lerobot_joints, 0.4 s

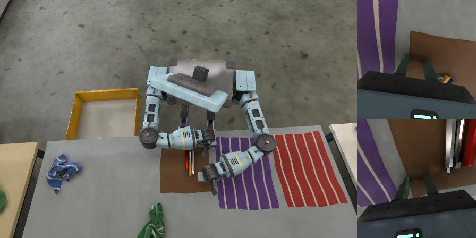R joints 125 4 -92 109 90 -88 99, 369 57 814, 0 0 -100, 10 -100 0, 37. L joints 123 21 -90 85 89 -90 71, 562 78 814, -1 1 -100, 11 -99 -1, 36. Torso joints 297. Base. Camera 767 -11 2000, -44 -9 -89, -10 99 -5
{"right_j1.pos": 125.0, "right_j2.pos": 4.4, "right_j3.pos": -92.4, "right_j4.pos": 108.7, "right_j5.pos": 90.4, "right_j6.pos": -87.5, "right_j7.pos": 98.7, "right_grip.pos": 33, "left_j1.pos": 122.8, "left_j2.pos": 20.5, "left_j3.pos": -89.8, "left_j4.pos": 85.1, "left_j5.pos": 89.0, "left_j6.pos": -90.1, "left_j7.pos": 70.8, "left_grip.pos": 33, "t1.pos": 296.9, "forward.pos": 0.0, "left.pos": 0.0, "turn_left.pos": 0.0}

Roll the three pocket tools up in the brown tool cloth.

{"right_j1.pos": 124.8, "right_j2.pos": 4.4, "right_j3.pos": -92.7, "right_j4.pos": 108.6, "right_j5.pos": 90.0, "right_j6.pos": -87.3, "right_j7.pos": 98.6, "right_grip.pos": 31, "left_j1.pos": 122.6, "left_j2.pos": 20.5, "left_j3.pos": -89.9, "left_j4.pos": 85.0, "left_j5.pos": 88.8, "left_j6.pos": -90.0, "left_j7.pos": 70.7, "left_grip.pos": 33, "t1.pos": 296.9, "forward.pos": 0.0, "left.pos": 0.0, "turn_left.pos": 0.0}
